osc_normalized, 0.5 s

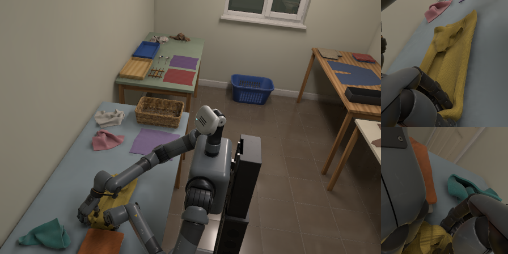R 577 151 819, 0 -1 -100, 53 85 -1, 18, tips 17 26 124, 25 62 125, 6 60 125, -14 63 121. L 456 150 820, 1 -1 -100, -64 77 -1, 15, tips 17 -31 124, 25 -62 125, 6 -63 124, -14 -60 121. Base. Camera 51 1061 2098, 8 -82 -57, -98 -16 9

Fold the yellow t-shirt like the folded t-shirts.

[-0.001, -0.014, 0.003, 0.000, 0.000, 0.000, 1.00, 0.003, -0.008, 0.003, -0.010, -0.061, -0.002, 0.000, -0.053, -0.004, 0.004, -0.039, 0.000, 0.004, -0.015, -0.001, 0.000, 0.000, 0.000, 1.00, -0.002, -0.036, -0.001, -0.005, 0.048, -0.005, 0.000, 0.039, -0.001, 0.005, 0.051, 0.004, 0.000, 0.000, 0.000]
